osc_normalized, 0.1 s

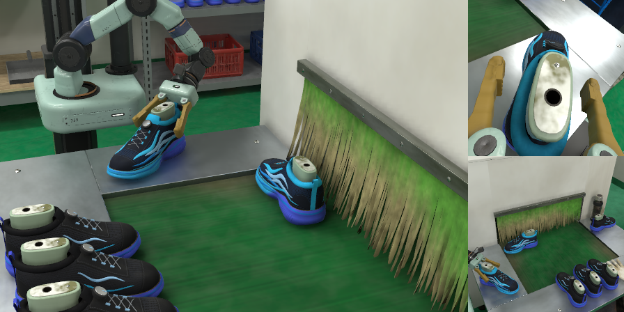R 295 151 78, 58 -66 -47, -75 -66 0, 100. Camera 1631 -173 710, -83 32 -46, 35 94 2

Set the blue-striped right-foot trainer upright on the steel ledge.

[0.025, 0.023, 0.116, 0.008, -0.003, 0.039, -1.00]
